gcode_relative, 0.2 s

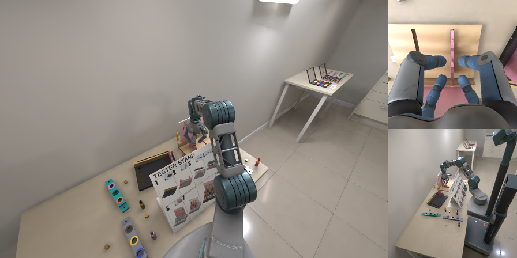R 629 -175 107, -1 0 -100, 53 85 0, 41, tips 0 -30 157, 29 0 158, 0 30 157, -29 0 158. Base. Camera 17 126 758, 70 -33 -63, -43 -90 0

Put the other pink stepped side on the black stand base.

G91 G1 X-0.1 Y0.3 Z-3.7 A0.0 B0.0 C0.0 S40.9
